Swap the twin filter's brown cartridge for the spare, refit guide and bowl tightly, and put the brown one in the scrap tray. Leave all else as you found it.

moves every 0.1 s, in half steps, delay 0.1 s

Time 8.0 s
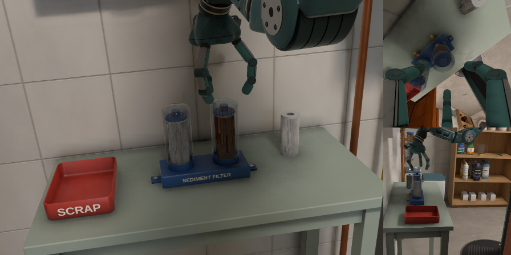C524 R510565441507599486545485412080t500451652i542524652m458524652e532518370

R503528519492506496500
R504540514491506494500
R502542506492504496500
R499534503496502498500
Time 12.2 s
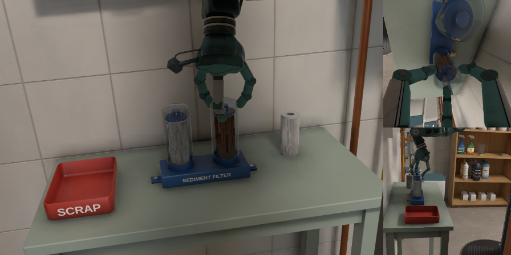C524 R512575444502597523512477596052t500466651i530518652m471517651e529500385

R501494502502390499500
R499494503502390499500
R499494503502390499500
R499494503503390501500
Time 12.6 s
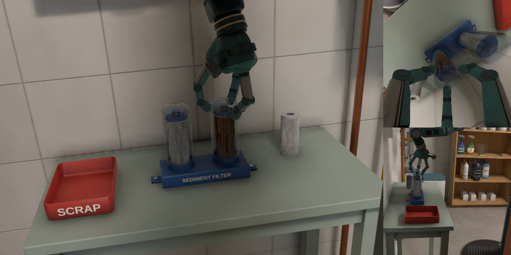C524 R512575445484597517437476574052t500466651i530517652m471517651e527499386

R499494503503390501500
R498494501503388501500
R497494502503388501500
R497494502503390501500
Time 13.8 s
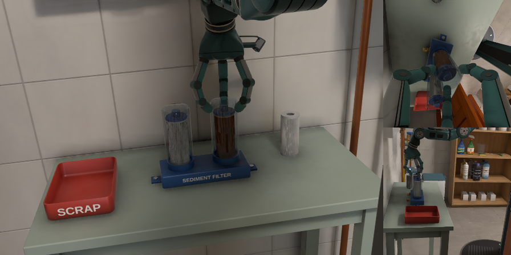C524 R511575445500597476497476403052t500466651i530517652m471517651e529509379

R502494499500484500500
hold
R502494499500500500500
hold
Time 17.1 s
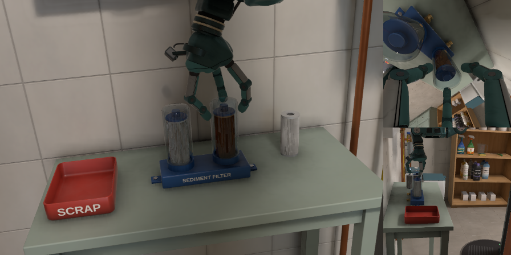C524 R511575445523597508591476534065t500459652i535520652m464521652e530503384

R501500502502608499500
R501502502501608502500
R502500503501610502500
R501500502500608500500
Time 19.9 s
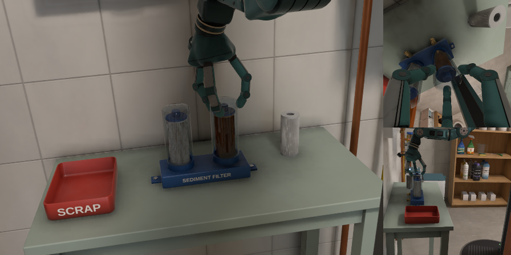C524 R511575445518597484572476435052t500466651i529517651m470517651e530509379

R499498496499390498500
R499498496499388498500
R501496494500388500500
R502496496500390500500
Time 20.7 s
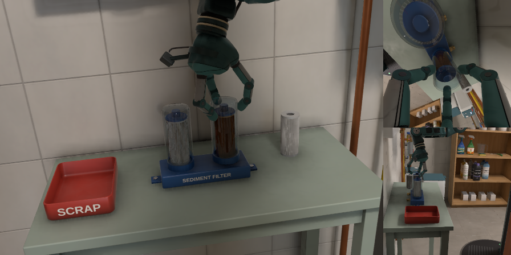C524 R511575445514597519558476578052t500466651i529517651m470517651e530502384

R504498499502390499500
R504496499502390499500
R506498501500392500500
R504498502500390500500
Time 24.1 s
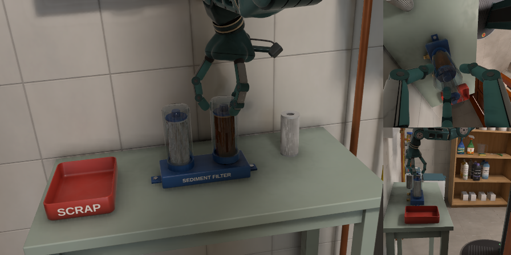C524 R512575445483597482435475428060t500461651i533519652m466519652e528507380

R501500497499610498500t500499501i502501501
R499500498499610498500t500498501i502501500m499501500
R499500498500608500500
R499500496500608500500i501501500
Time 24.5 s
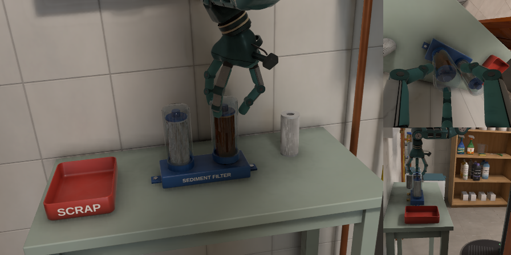C524 R512575445476597497404476489063t500460652i534520652m466520652e527503382

R501498497500610500500t500499500
R499498498500610500500
R497498499500610500500
R497500499500608500500
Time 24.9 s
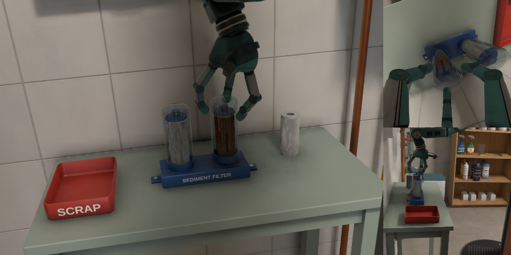C524 R512575445483597518434475571065t500459652i536521652m465520652e527500385

R499500498498608501500
R498500501498610501500
R498500501500610500500
R498500501500608500500
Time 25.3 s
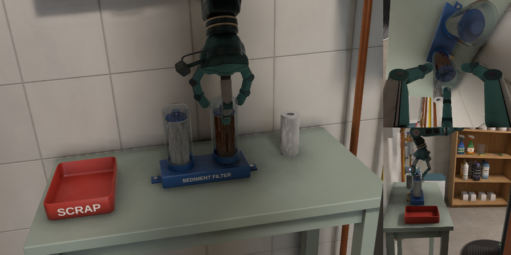C524 R511575445502597524507476597065t500459652i536521652m465520652e528498386

R498500501500610500500
R499500503500610500500
R499500503500610500500
R499500503500610500500
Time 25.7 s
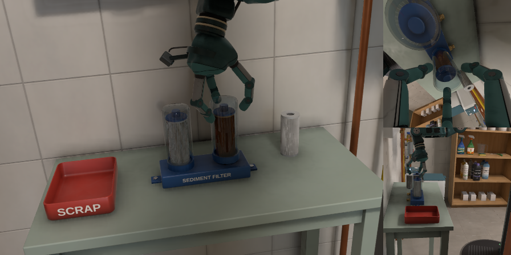C524 R511575445519597515576476560065t500459652i536521652m465520652e529502384

R499500503500608500500
R502500503500608500500
R502500503502608499500
R501500502502608499500
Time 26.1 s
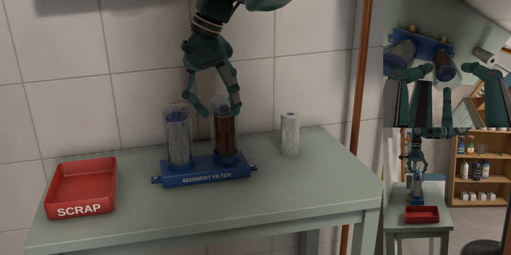C524 R511575445524597495596475485065t500459652i536521652m465520652e530506382

R500502500501608502500
R501500502501596502500
R501500502500576500500
R500500500500546500500
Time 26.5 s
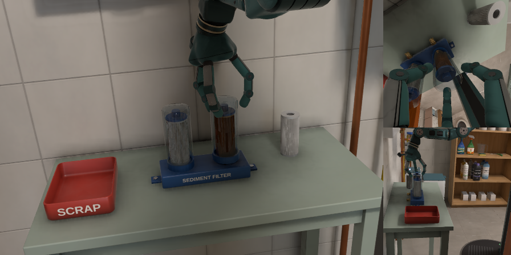C524 R512575445514597480557476421065t500459652i536521652m465520652e530509379

hold
hold
hold
Rt500505500i496497500m504498500
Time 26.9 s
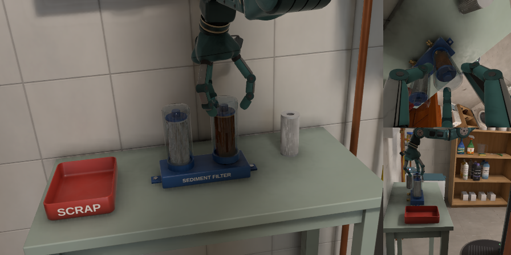C524 R511575445509597478540476411065t500459652i536521652m465520652e530509379

Rt500510500i491495500m509495500
Rt500503500i495497500m504498500
Rt500515495i480489493m519489493
Rt500528487i465480480m535480480
Rt500538481i456474469m544474469
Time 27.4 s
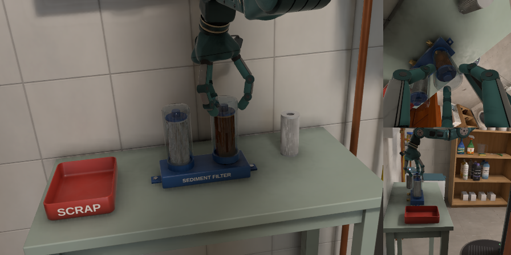C524 R511575445510597478540476412055t500464652i531518652m469518652e530509379

R500498500500482500500t500536482
R499498498499452498500
R501498497499424498500
R499498496500404500500
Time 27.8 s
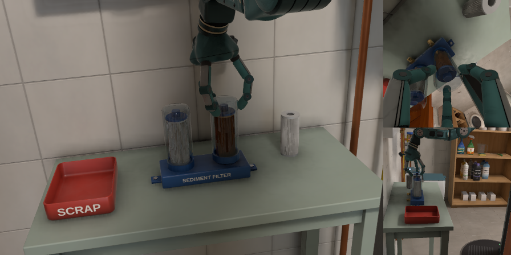C524 R511575445513597480554476419052t500466651i530517652m470517651e530509379

R499498496500394500500
R501498494500390500500
R502498496499390498500
R502498496499390498500
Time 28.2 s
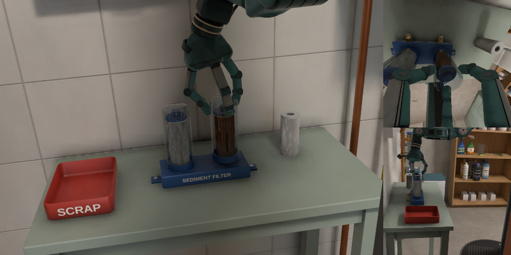C524 R511575445523597496595476480052t500466651i530517652m470517651e531508380

R502498496499390498500
R503498498499390498500
R504498499499390498500
R504498499500392500500
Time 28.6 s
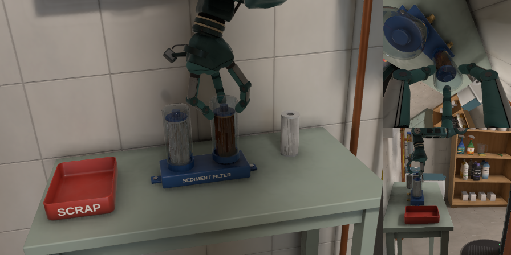C524 R511575445521597512584476548052t500466651i530517652m470517651e530503383

R504498499502392499500
R506498501502390499500
R506498501502390499500
R504498502502392499500
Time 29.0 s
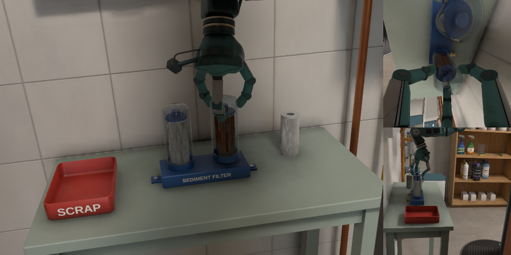C524 R511575444505597524522476595052t500466651i530517652m470517651e529499385

R504498502502390499500
R503498505500390500500
R503498505500390500500
R501498504503392501500
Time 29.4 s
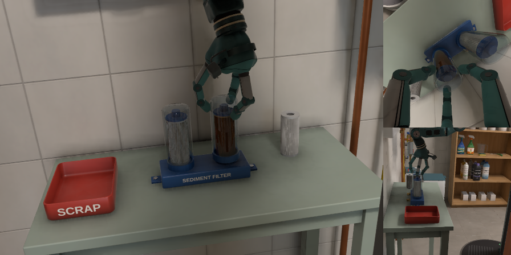C524 R512575444486597520445476580052t500466651i530517652m470517651e527499386

R501498504503390501500
R501498504500390500500
R501498504500392500500
R498498504501390502500
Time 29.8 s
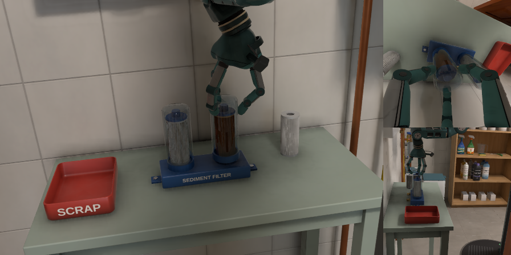C524 R512575445476597500403476503052t500466651i530517652m470517651e527502383

R498498504501390502500
R497498502501392502500
R497498502498392501500
R496498501498392501500
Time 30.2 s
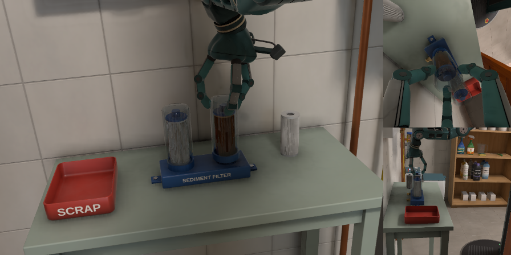C524 R512575445483597483432476430052t500466651i530517652m470517651e528507380

R497498499500398500500
R497498499501410502500
R499498498498438501500
R500498500498472501500
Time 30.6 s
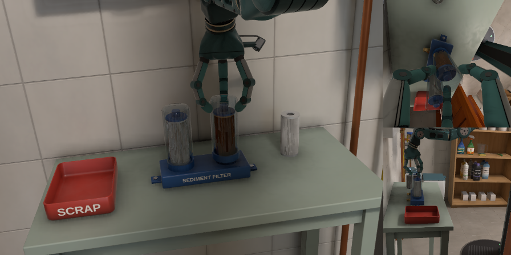C524 R512575445498597476491476403051t500466651i530517652m470517651e529509378

hold
Rt500534484i456476469
hold
Rt500518494i475486489m525486489
R502500499t500501500i499500500m501500500
Rt500499500i501500500m499500500
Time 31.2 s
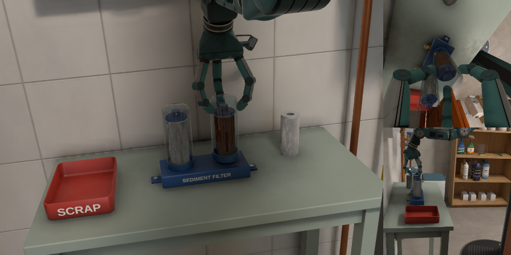C524 R511575445502597476511476403053t500466651i530518652m470518652e530509378

R502504499t500499500i501501500m499500500
R502504499502518499500t500499500i501501500m499500500
R502504496508550497500t500498500i501501500m499501500
R501504494512580497500t500497500i502501500m499501500
R501504494516602494500
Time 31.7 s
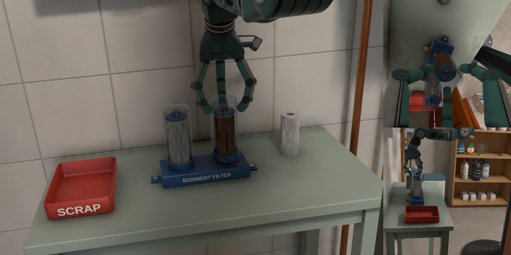C524 R512575445500597477500477403058t500464651i532519652m467519652e529511377

R501504497516612492500
R498504497516616487500i502501500m498501500
R497502499513600487500
R497502502507570488500t500499500
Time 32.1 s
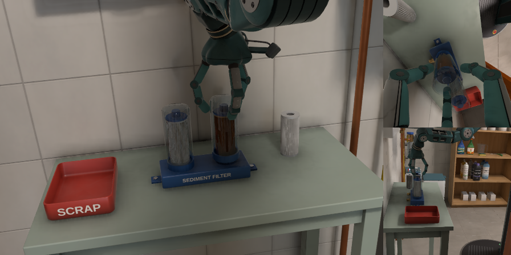C524 R512576444494600494423491436062t500461651i534520652m466519652e525511375

R498502501502550492500t500498501
R498500501503544493500
R500498500502528496500
hold
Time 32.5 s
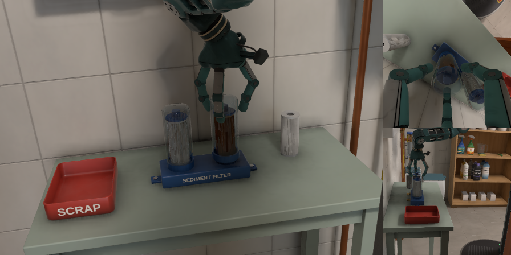C524 R512577445499600500403499476065t500459652i535520652m465520652e519499383

R501500497
hold
hold
Rt500502500i499499500m501499500
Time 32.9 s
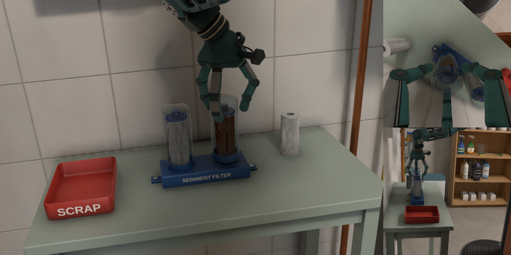C524 R512576445500600500402500480065t500459652i535520652m465520652e518497384

Rt500505500i496498500m503498500
hold
Rt500505500i496498500m503498500
Rt500504500i496498500m503498500
Rt500499500
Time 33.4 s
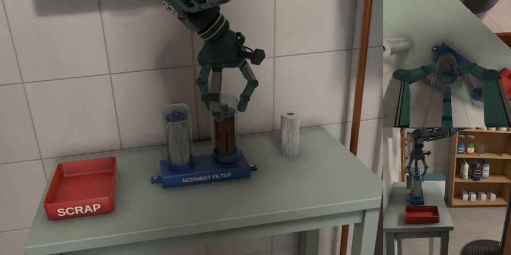C524 R512576445500600500402500480056t500464652i531518652m468518652e518497384

Rt500504499i495497499m505497499
Rt500514495i483490493m517490494
Rt500524491i472484486m528484487
Rt500526489i469482483m531482484
R500500500500498500500i470483485
R500500500500482500500t500525490
R500498500500464500500
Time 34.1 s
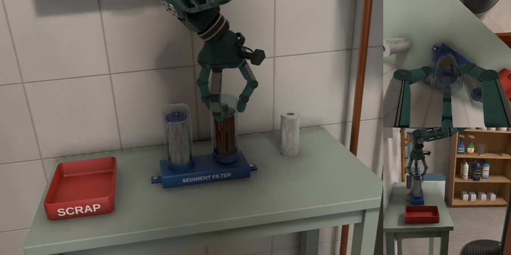C524 R512577445500600500402500480052t500466651i529517651m470517651e518497384

R500498500500454500500
R500500500500436500500
R500500500500410500500
R500500500500392500500
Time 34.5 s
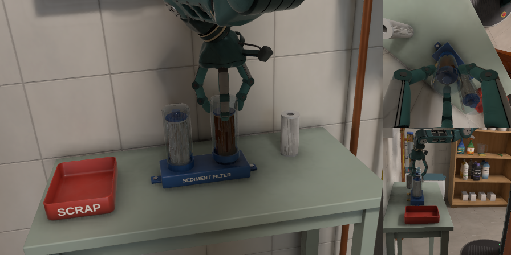C524 R512576445500600500415500447052t500466651i529517651m470517651e522510375

R500500500500388500500
R500500500500396500500
R500498500500410500500
R503496501500440500500
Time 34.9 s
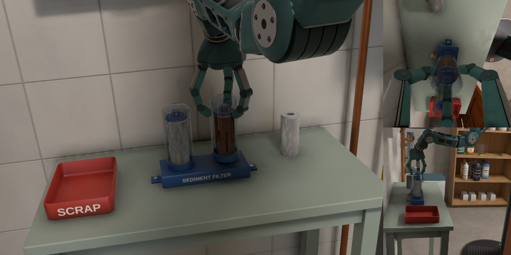C524 R511576445500600500471500404051t500466651i529517651m470517651e529521365

R503494501501474502500
R500494500
R502496499500500500500
hold
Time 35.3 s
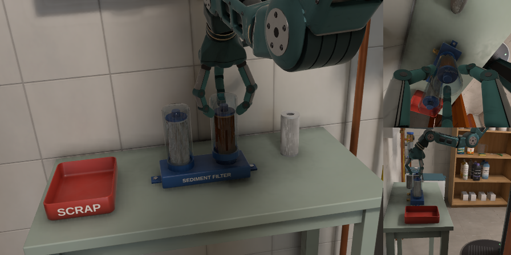C524 R512576445500600500508500400051t500466651i529517651m470517651e532523364

hold
R499494498
R499470498
R500440500500502500500
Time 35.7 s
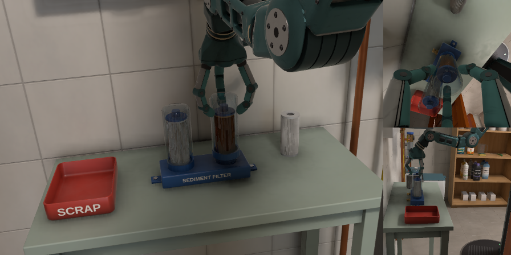C524 R512575445500600500507500400051t500466651i529517651m470517651e532523364

R500412500500506500500
R500396500500510500500
R500394500500512500500
R500400500497512499500i473484486m530481484
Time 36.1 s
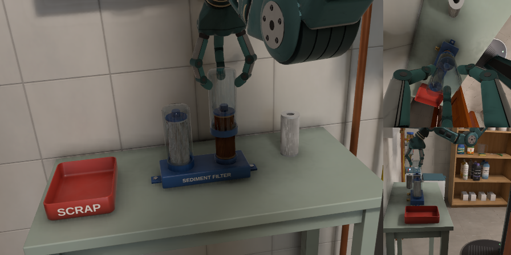C524 R512558445500600501503501400051t500466651i528516651m469518651e531521367

R503422493497512499500i473484486m530481484
R509450484499510498500m530481484
R520486465500510500500m530481484
R530514448500514500500m530480484
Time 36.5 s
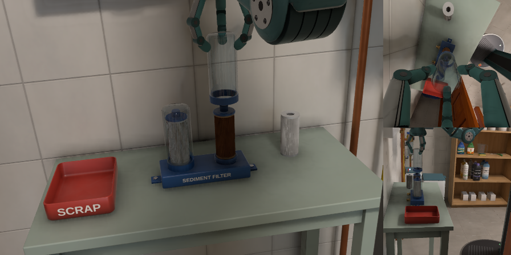C524 R512541443500600500494500400051t500466651i528516651m469518651e529516371

R541536432499518498500m530480484
R544546422500520500500m530480484
R540552430498520501500m530480484
R533556444497518499500m530480484
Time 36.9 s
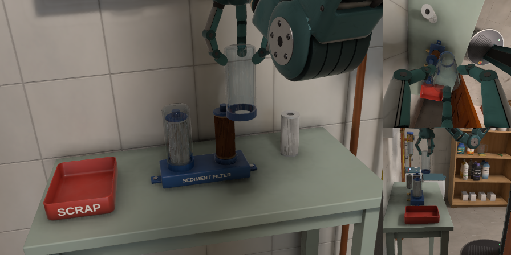C524 R521547429500600501482501402051t500466651i528516651m469518651e534526359

R520572465499514498500m530480484
R509584484499510498500m530480484
R502578496499508498500m530480484
R500562500500506500500m530479484
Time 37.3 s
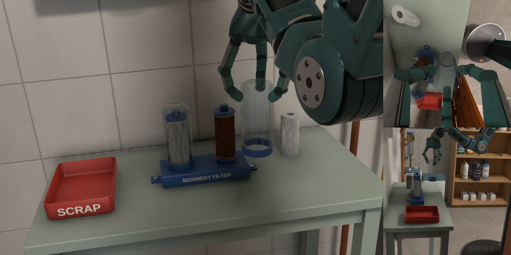C524 R525563421500600500471500404051t500466651i528516651m469518651e537533347

R500534500m530479484
R500510500m530479484
Rm529479484
Rm529479484
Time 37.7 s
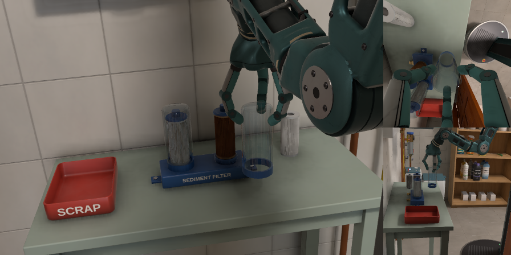C524 R526571421500600500468500405051t500466651i528516651m469518651e538534345

Rm529479484
Rm529479484
R500504500m529479484
R500516500m529478484e502518499
R501534497m529478484e502536499
R501546497m529478484e501544497
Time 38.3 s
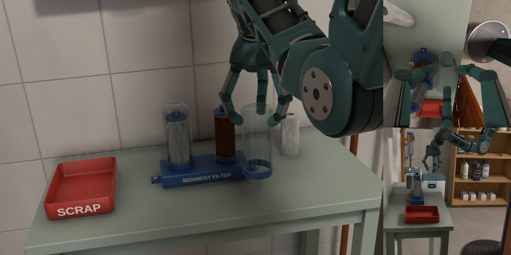C524 R525573421500600500469500405051t500466651i528516651m469518651e538536344

R500548500m529478484e501542497
R500544500m529478484e500542500
R500536500m529478484e498542501
R500522500m529478484e499534503
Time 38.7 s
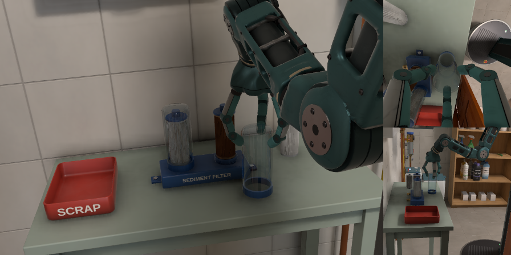C524 R525583421500600500469500405051t500466651i528516651m469518651e538545344

Ri473485487m529478484
Rm529478484
Rm529478484
Rm529478484
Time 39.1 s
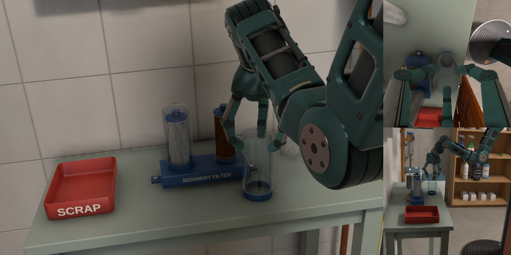C524 R526584421500600501468501405051t500466651i528516651m469518651e538549345

Rm529478484
R499516498m529478484
R499522498m529478484
R499524498m529478484
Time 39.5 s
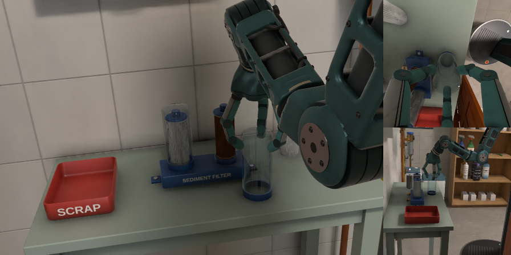C524 R525584421500600501468501405051t500466651i528516651m469518651e538549345

R501524497i472484485m531482485
hold
hold
R501512497t500514496i484491494m518490494
R501504497t500501500i498499500m502499500
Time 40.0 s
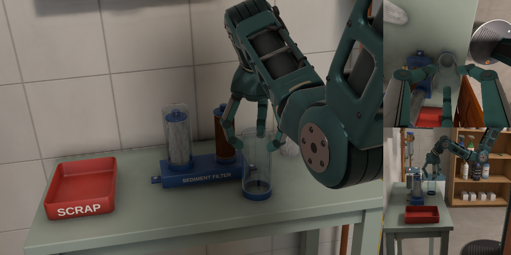C524 R525585421500600501469501405051t500466651i527516651m469518651e538549345

R501502497t500499500i501500500m499500500
R499500498t500499500
R499486498t500499500i501501500m499501500
R500470500t500498500i501501500m499501500
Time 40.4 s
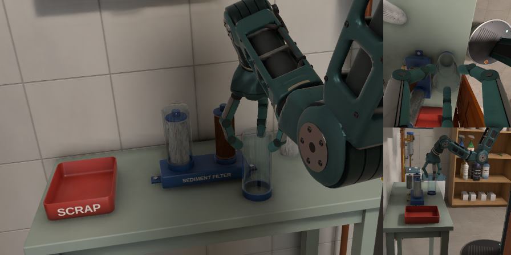C524 R525584421500600500468500405056t500463652i529517651m467519652e538549345

R501458502t500497500i502501500m498501500
R502458499i502501500m498501500
R500472500i504502500
Rt500499500
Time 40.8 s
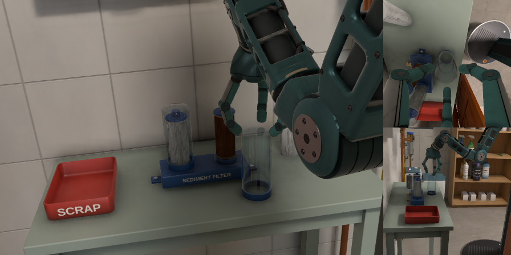C524 R526576421500600500469500405061t500460652i531518651m465520652e537548348

Ri503502501
Rt500499501i502501501m499500501
R499498503t500502501i499499501m501499501
R491490516500498500500t500508501i493496501m506496501
R481480532t500511500i491495500m510494500
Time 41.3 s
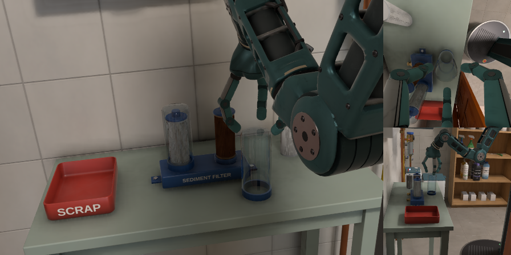C524 R525575421500600500469500405064t500460653i535520652m464521652e537548349

R471474553500496500500t500507498i492495498m509495498
R462472569500494500500t500502500i499499500m501499500
R457476572500494500500t500502500i498499500m502499500
R459486568501496502500t500510497i489494496m511494496
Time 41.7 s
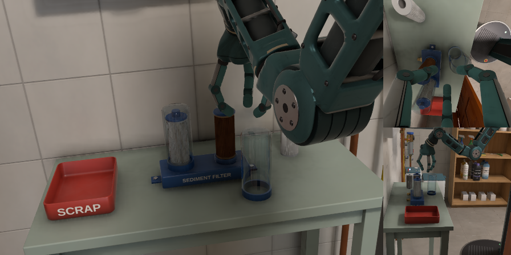C524 R519570432500600499472499404045t500469652i526515651m473515652e533541359

R469504554503496501500t500502500i499499500m501499500
R480520535t500505498i494497498m506497498
R489528519t500496502i505503503m496502503
R496528508t500497501i503502502
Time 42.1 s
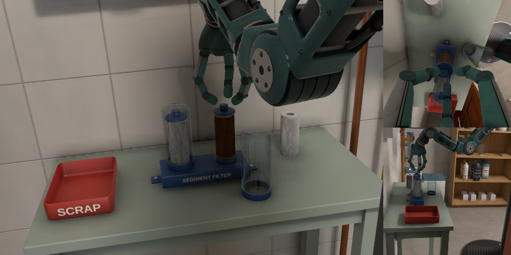C524 R513569443500600500474500403034t500474651i522512650m478513651e528534368

R499520503m497502502
hold
hold
hold
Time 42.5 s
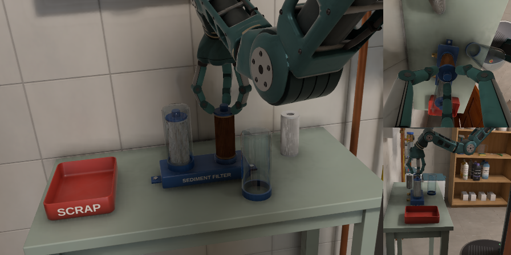C524 R512574445500600500474500403041t500471652i525514653m475514653e528534368

Rt500505500i495497500m506497500
Rt500511500i490494500m511494500
Rt500512500i489494500m511493500
Rt500510500i496498499m503498499
Rt500501498i493496495m508496495
